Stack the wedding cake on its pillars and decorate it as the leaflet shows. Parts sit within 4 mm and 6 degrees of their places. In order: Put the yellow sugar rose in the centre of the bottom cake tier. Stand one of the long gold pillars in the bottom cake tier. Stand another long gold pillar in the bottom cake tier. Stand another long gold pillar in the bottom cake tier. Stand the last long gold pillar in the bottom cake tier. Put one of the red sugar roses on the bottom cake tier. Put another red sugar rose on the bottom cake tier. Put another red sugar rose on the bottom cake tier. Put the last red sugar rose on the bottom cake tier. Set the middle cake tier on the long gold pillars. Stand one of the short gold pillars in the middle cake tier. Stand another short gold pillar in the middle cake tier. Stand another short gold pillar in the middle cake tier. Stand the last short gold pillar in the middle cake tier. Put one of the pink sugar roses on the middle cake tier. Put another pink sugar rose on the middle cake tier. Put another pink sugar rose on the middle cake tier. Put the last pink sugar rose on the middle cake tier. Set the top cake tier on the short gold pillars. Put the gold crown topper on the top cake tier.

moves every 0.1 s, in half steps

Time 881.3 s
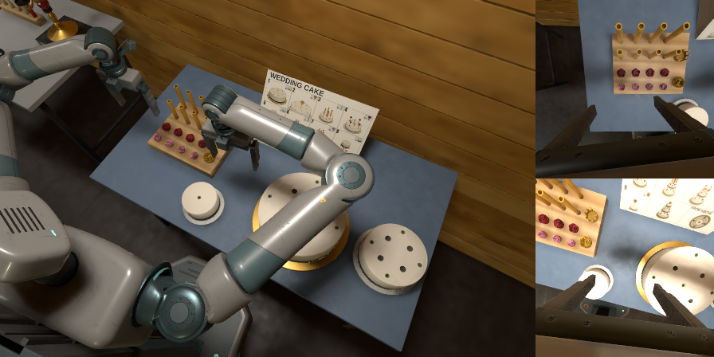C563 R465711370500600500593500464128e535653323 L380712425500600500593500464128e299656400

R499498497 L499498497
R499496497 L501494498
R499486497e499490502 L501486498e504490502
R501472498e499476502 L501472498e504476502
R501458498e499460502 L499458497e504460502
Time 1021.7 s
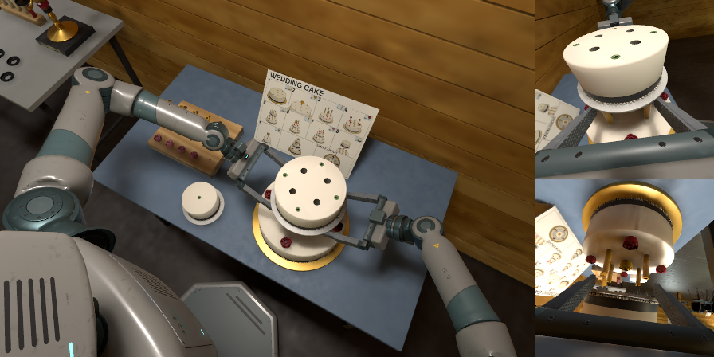C563 R538724331426554541452500412128e585654224 L502725351573554459451499413128e375655393

R481520506 L493514501
hold
R493502501 L503496495
hold
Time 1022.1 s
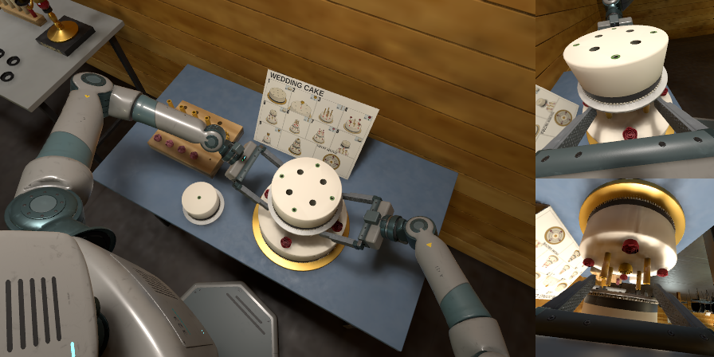C563 R537728331426554541452500412128e584656226 L500729352573554459452499412128e373658392

hold
hold
hold
R494494499503498504500 L504486496501498498500
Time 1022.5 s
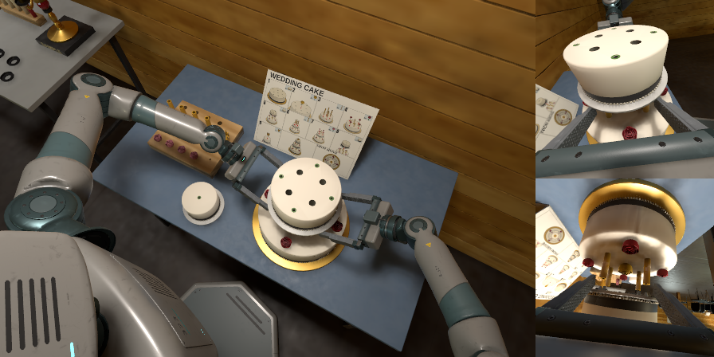C563 R537728332426554540452500412128e584657226 L500729352574554459452499412128e373658391

R494496499504500504500 L504486496503498499500
R494504499504500504500 L504490496
R494508499504500504500 L504496496503500499500
R494512499 L504502496
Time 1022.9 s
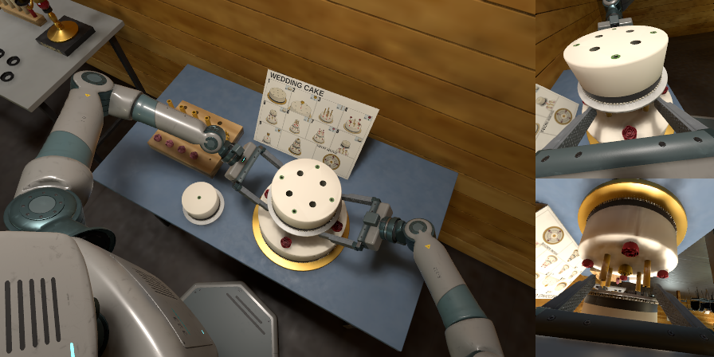C563 R536729332425552541452500412128e583659226 L500730351573555460452500412128e374657392

R494512499 L504504496
R494510499 L504504496501500498500
R494508499 L504502496
R494508499 L505504494
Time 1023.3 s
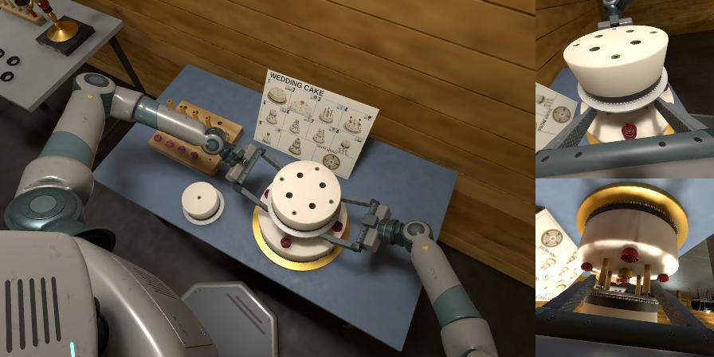C563 R536733332425551542452501412128e582662226 L500733352572556460452500412128e375658392

R494508499 L505504494
R494510499 L505506494
R494510499 L505506494
R494510499 L505506494
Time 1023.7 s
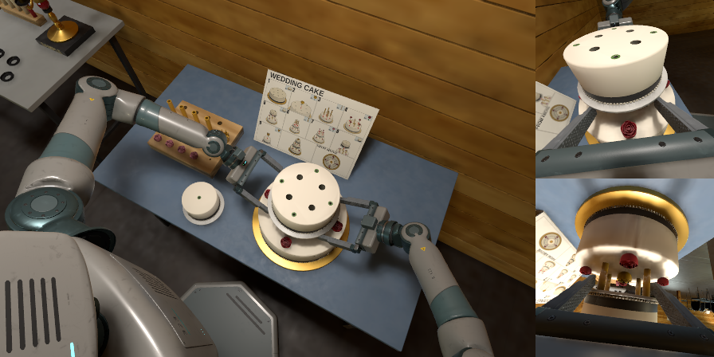C563 R536736332425551542452501412128e581664226 L500736352572556460452500412128e375660391

R494508499 L505504494
R494506499
hold
hold
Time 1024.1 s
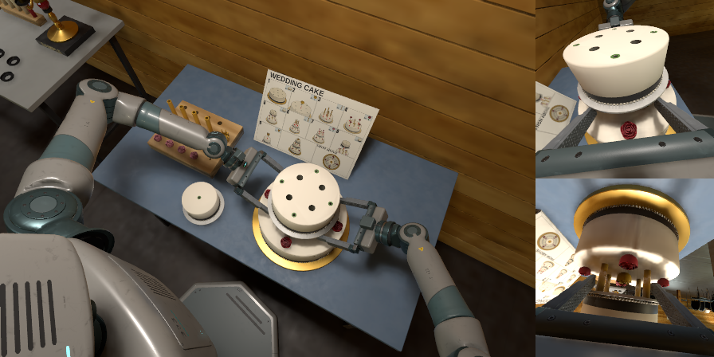C563 R535737332424550542452501412128e580665227 L500737351573555460452501412128e375662390

hold
L499498497
hold
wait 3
R502498496 L502496496
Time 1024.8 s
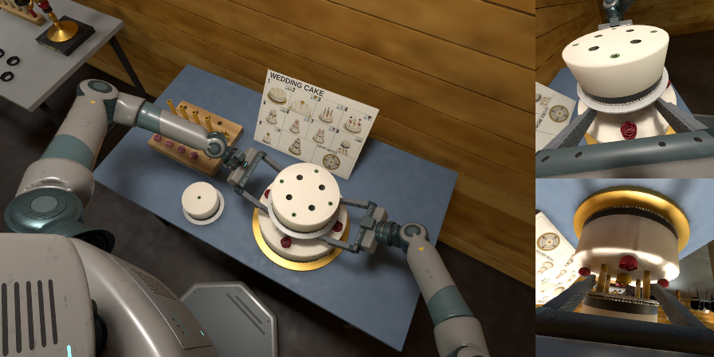C563 R536737332424550541452501412128e580665227 L500737351573555460452501412128e375663390

Le509492505
R502498496
hold
L499496497
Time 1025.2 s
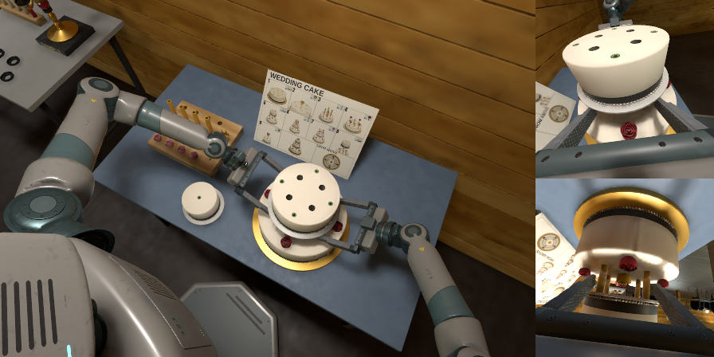C563 R536737332424550541452501412128e580665227 L501737351573555460452500412128e376661391

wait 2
R521498486 L478496509
R540498473 L456496520
R557498457499502497500e510488476 L435496536501496503500
R558498444495502493500 L426496545499492506500
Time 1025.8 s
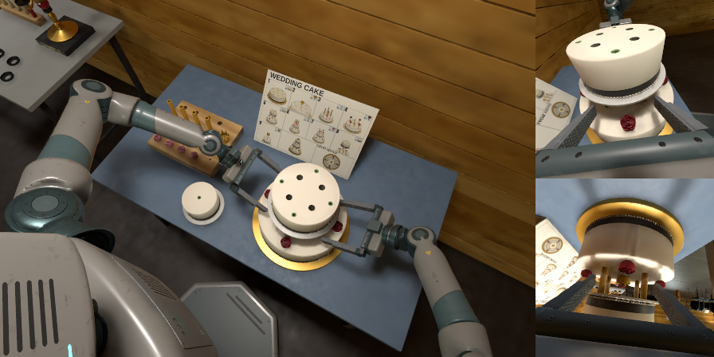C563 R541738328424551542452501412128e581665225 L495736354573556461452500412128e370661389

R540502430488506483500 L430494559496482512500
R519506418481508475500 L436492569495472520500
R500508411476512468500 L444490575492466525500e470430510
R493506407473512464500 L446488576493462528500
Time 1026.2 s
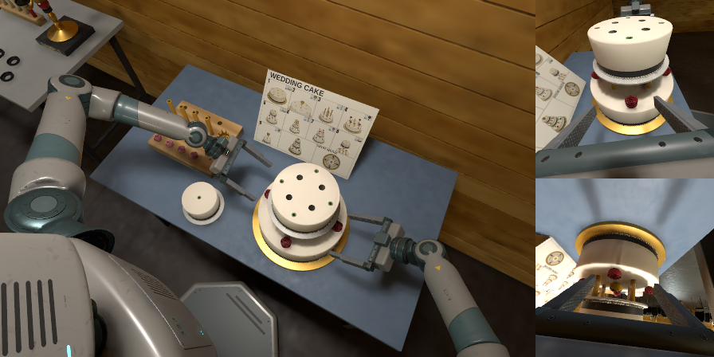C563 R546739316433563540448499414128e585655215 L485736365572561468464494407128e361654389

R492506406473512464500 L446488576493462528500
R491506408472512463500 L446488576493462528500
R492506406472512463500 L445490578492462529500
R492504406472512463500e509412491 L445490578490460529500
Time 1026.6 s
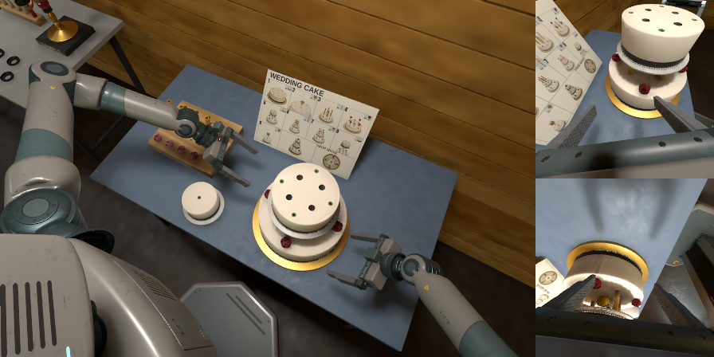C563 R545740301451581533442498419128e589639209 L476734377568571480486486402128e356644389

R492504404473512464500e504444484 L443490577492460529500
R492504404473512464500e501474476 L443488577493460528460
R492504404473512464500e499498470 L444488575493462528460
R496504406472514463500e499512475 L444488575493462528460
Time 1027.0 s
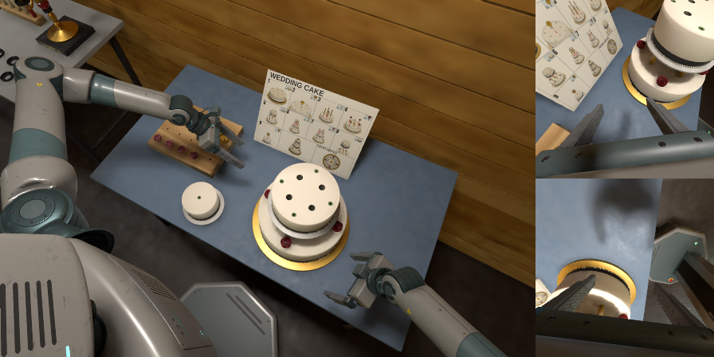C563 R543741286470593522436498423128e589632205 L467733390559580491511481402088e352640388

R499500414475514465500 L442488574492462529460
R498502425478512469500e500512496 L441488576492460529465
R498498450486508479500e499508502 L441488573492460529500
Re498510504 L441488573492462529500
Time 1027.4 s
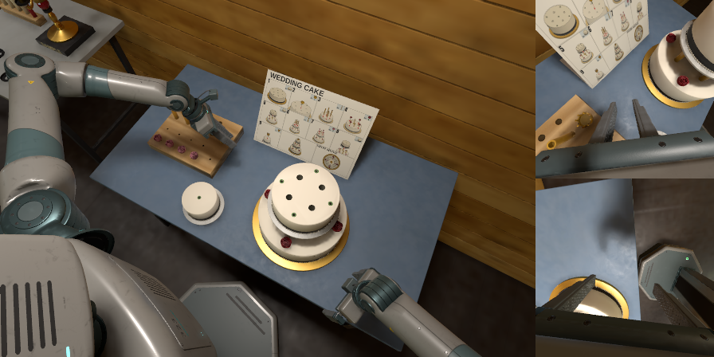C563 R543741273488599512431500428128e589634202 L457731403546589498535480409035e350637388

L441488571493462528500
L441486571493462528500
L441486571493462528500
L441484571492462529500
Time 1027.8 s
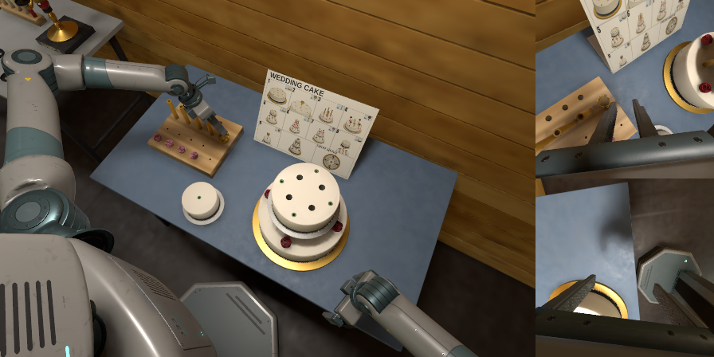C563 R543741272490599510430500428128e589634202 L448729415532595502557483420035e351634388

L441486571492462529500e533486514
L440486570492462529500e537486516
L441492569493460528500e540484518
L443504563493462528500e545496518
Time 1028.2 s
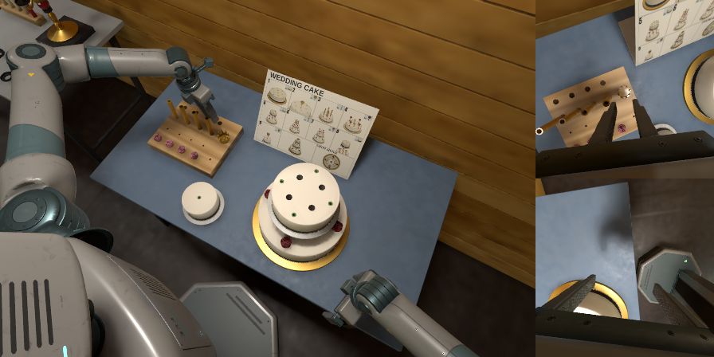C563 R543741272490599510430500428128e589634202 L438728427515599502575490435035e356632390

L455522549494464526500
L469536531495468524500
L482534513496478516500
hold
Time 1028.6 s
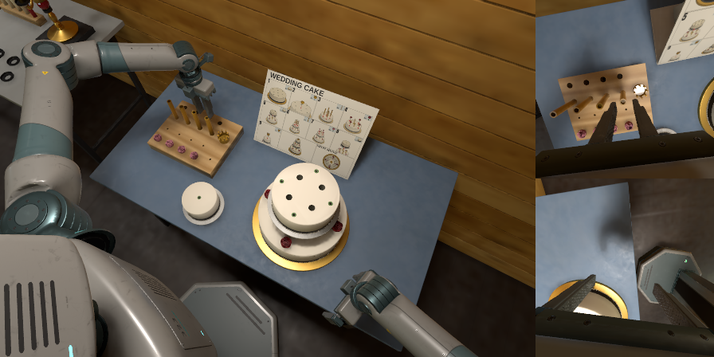C563 R543741272490599510430500428128e589635201 L432733434502600500587498450035e363633393

L496506500500496504500
hold
hold
hold
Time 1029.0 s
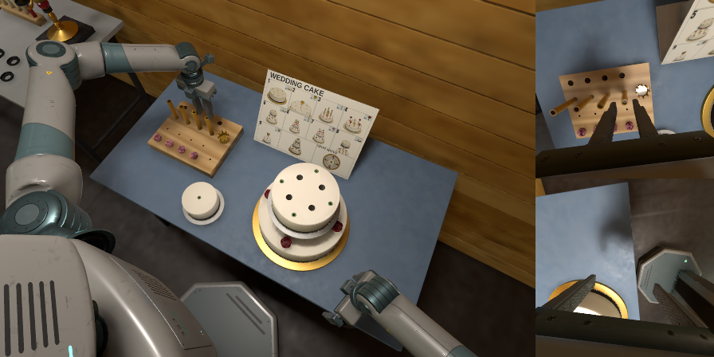C563 R543741272490599510430500428128e589635201 L432734434500600500588500452035e364633393

L499520497
L497544496
L496566494
L497576496
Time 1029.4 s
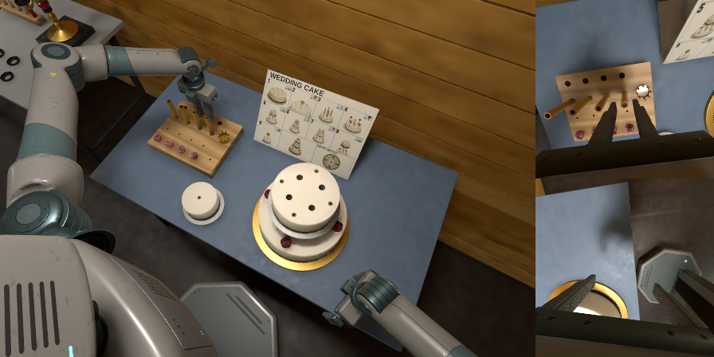C563 R543741272490599510430500428128e589635201 L432739434500600500587500452035e365636394

L497568496
L499554497
L501534498
L499518497
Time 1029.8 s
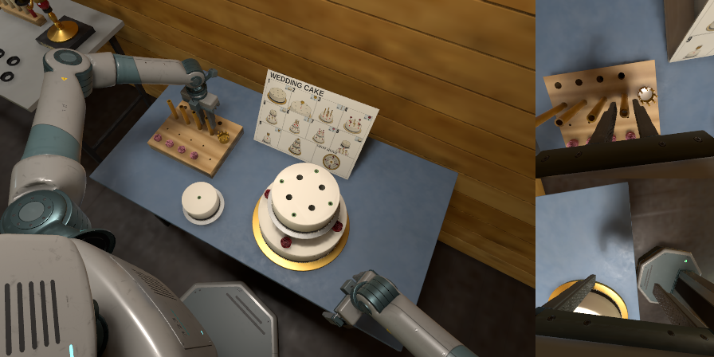C563 R543741272490599510430500428128e589635201 L432750433500600499587500451035e368641394

Le511500501
hold
hold
L499500497500500500476
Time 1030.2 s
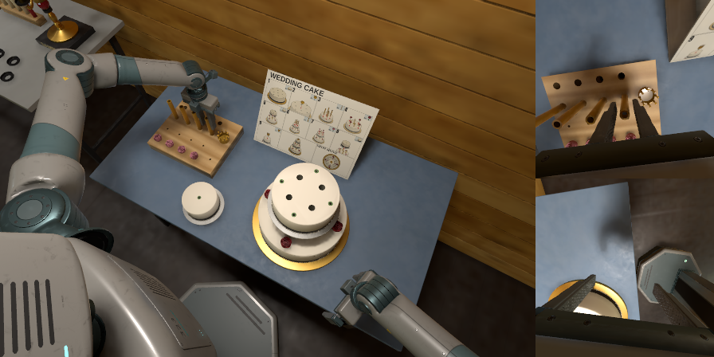C563 R543741272490599510430500428128e589634202 L431750433500600500587500452035e369640394

hold
hold
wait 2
L501498498501500498492
hold
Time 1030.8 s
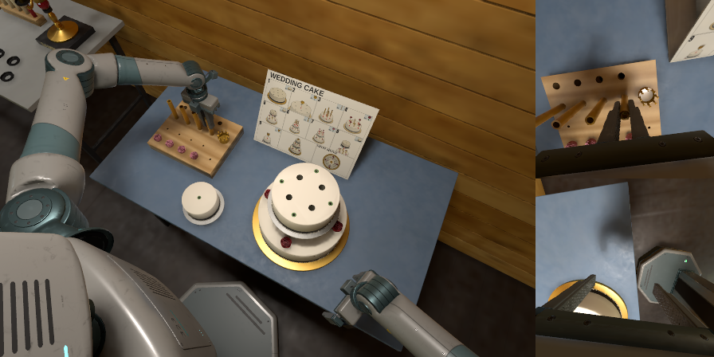C563 R543741272490599510430500428128e589634202 L432751433500600500587500452017e369641394

hold
hold
L499470497
L499438497
L502398496
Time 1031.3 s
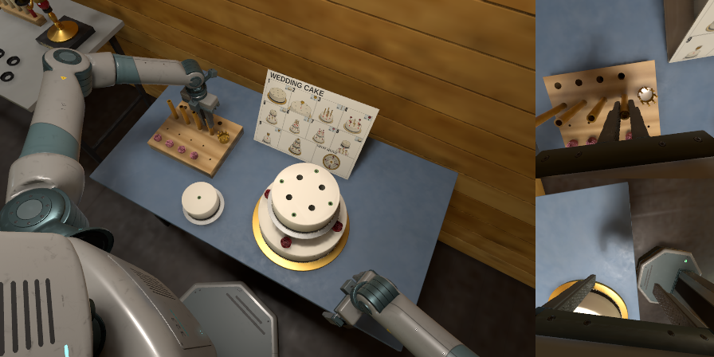C563 R543741272490599510430500428128e589634202 L432747433500600500587500452017e367639394

L504372493500500500500
L514360480e479446498
L527362464e487444500
L547376443
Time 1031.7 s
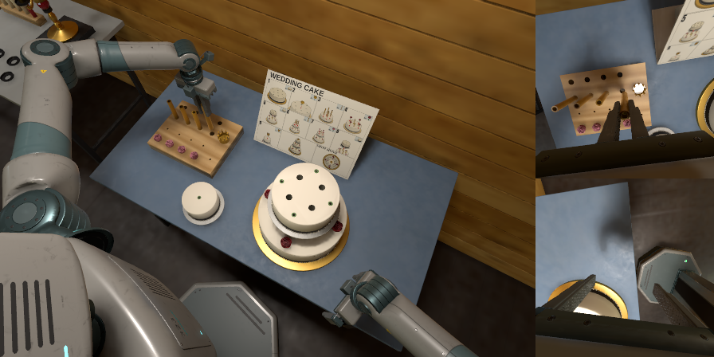C563 R543741272490599510430500428128e589634202 L434727431501600500587499452017e362631393

L560394425
L575412410
L582428400
L587438394
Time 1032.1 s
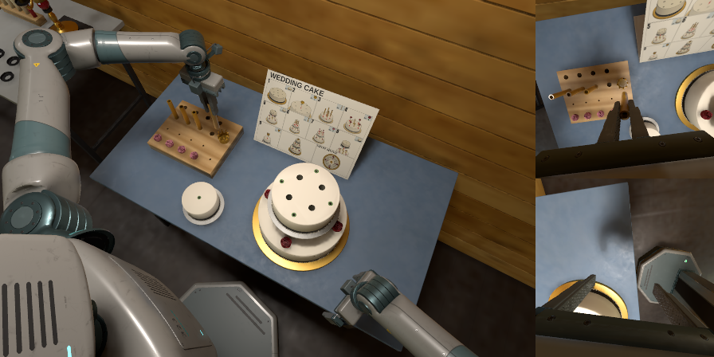C563 R543741272490599510430500428128e589634202 L445711418500600501588500452017e364625394

L590442393e568472516
L590444393
L590442393
L588442392
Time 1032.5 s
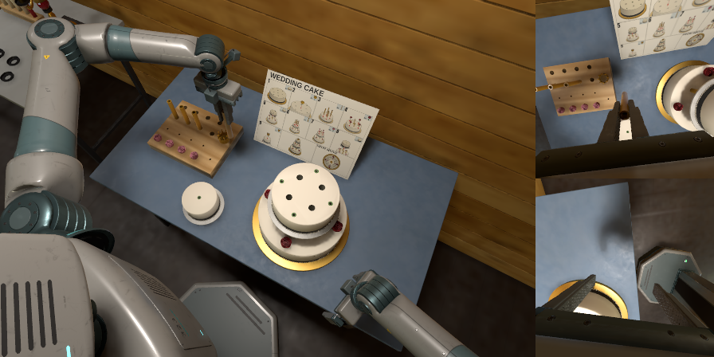C563 R543741272490599510430500428128e589634202 L459702401500600500588500452017e375621396

L588442392e596470510
L590444393e602464507
L590444393e611462502
L590444393e614462497
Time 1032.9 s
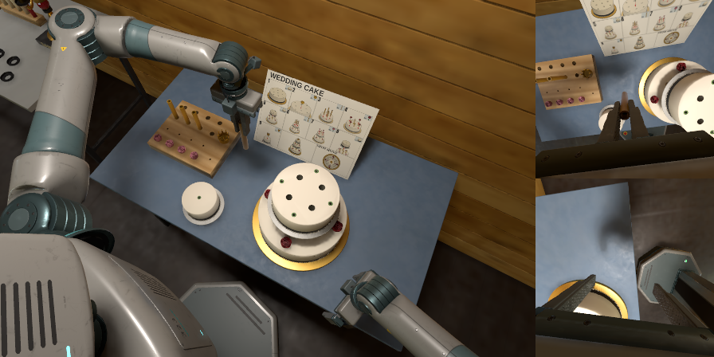C563 R543741272490599510430500428128e589634202 L474693384500600500588500452017e391615397

L590442393
L587444394
L587442394
L587444394
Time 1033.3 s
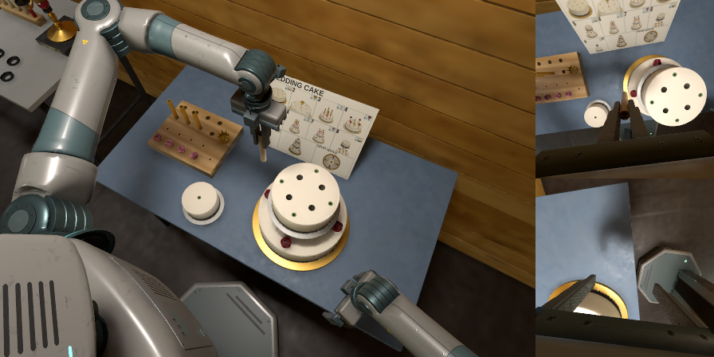C563 R543741272490599510430500428128e589634202 L487685369500600500587500452017e409609396

L587444394e623458466
L587444394500500500500e622454459
L589442395e621454451
L588444392e619462446
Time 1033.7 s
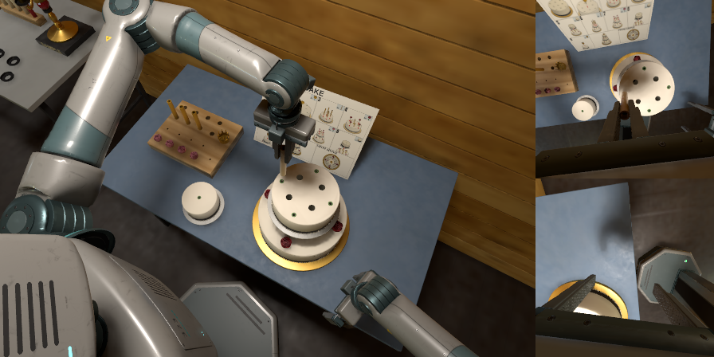C563 R543741272490599510430500428128e589634202 L504675350500600500587501452017e429601389

L587450394e616466440
L583480398e610484442
L576514408e601504446
L553546435
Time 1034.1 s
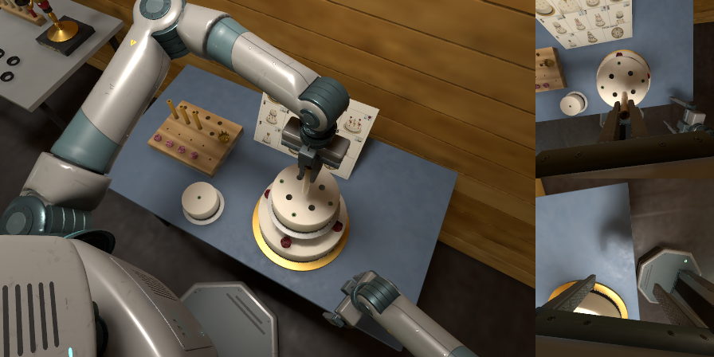C563 R543741272490599510430500428128e589634202 L518670333499600501587501452017e448597380

L530560463
L509548487
hold
hold
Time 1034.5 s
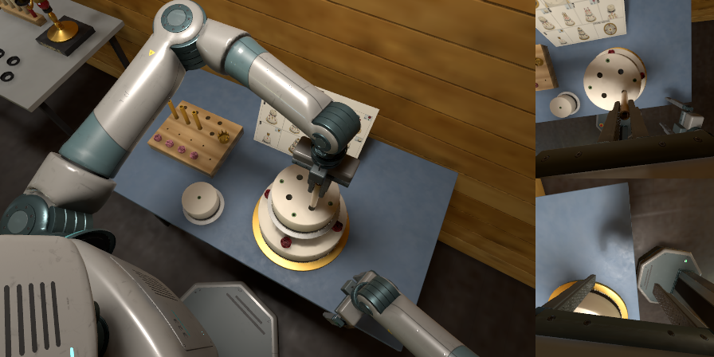C563 R543741272490599510430500428128e589634202 L522679329500600500587500452017e453602378

L496500498
hold
hold
hold
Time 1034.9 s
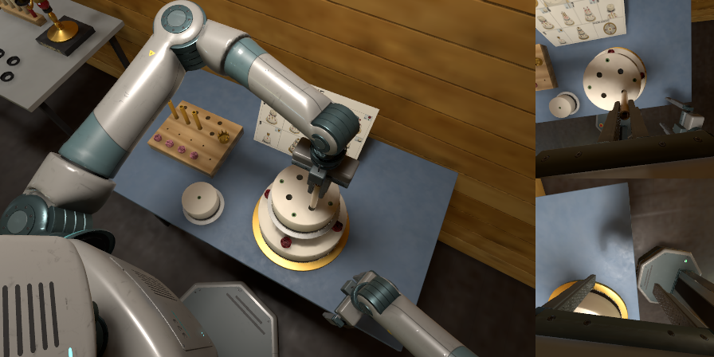C563 R543741272490599510430500428128e589634202 L522679328500600500587500452017e453602378

hold
L494498504
hold
hold
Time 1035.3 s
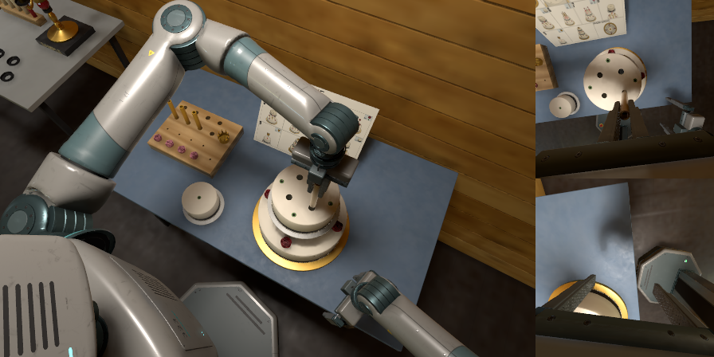C563 R543741272490599510430500428128e589634202 L522679329500600500587500452017e453602378

hold
hold
L496508498
L496518498
L496524498
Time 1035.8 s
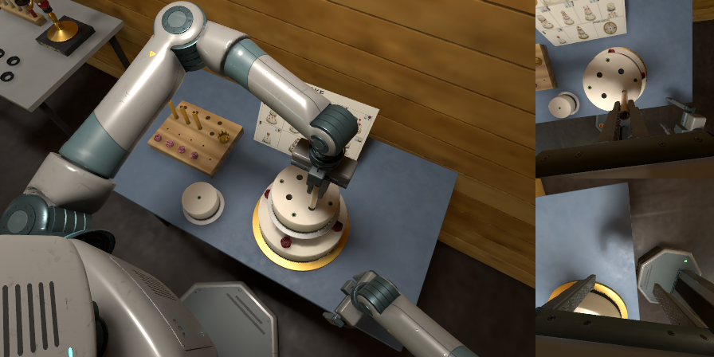C563 R543741272490599510430500428128e589634202 L522681329500600500587500452017e453603378

L497522501
L497518501
L496518500
L496520500
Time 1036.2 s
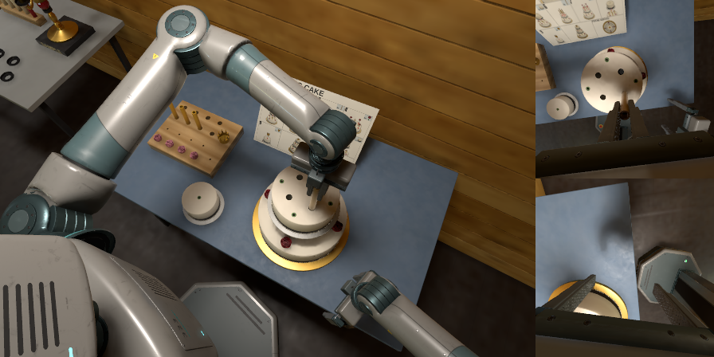C563 R543741272490599510430500428128e589634202 L522684329500600500587500452017e454605378

L496524500
L497534501
L497546501
L498560499
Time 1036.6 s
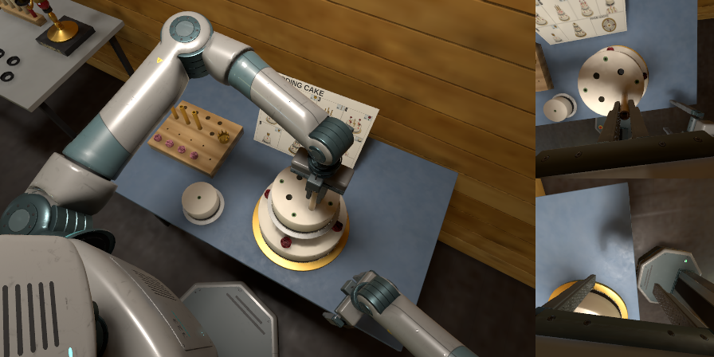C563 R543741272490599510430500428128e589634202 L522690329500600500587500452017e454608379

L496566498e508538502
L496566498
L496562500
L496550500
